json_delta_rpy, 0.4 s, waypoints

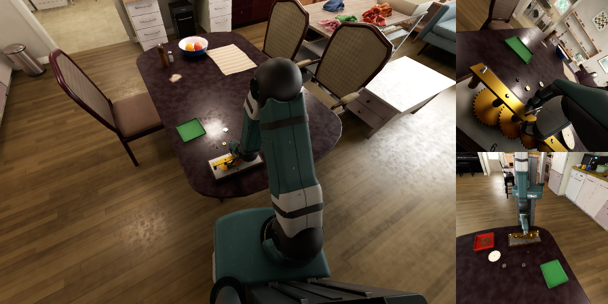R 485 91 83, 5 -9 -99, 95 32 2, 19, tips 15 29 124, 24 62 126, 7 63 126. Base. Camera 10 168 863, 54 -4 -84, -8 -100 0

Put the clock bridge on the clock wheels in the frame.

{"arm": {"position": {"x": -0.1, "y": 0.1, "z": 0.0}, "rotation": {"roll": -0.1, "pitch": 0.0, "yaw": -0.1}, "grip": 0.27, "thumb": {"thumb_x": 0.0, "thumb_y": -4.8, "thumb_z": 0.2}, "index": {"index_x": -0.5, "index_y": 4.7, "index_z": 0.1}, "middle": {"middle_x": -0.2, "middle_y": 4.6, "middle_z": 0.1}}}
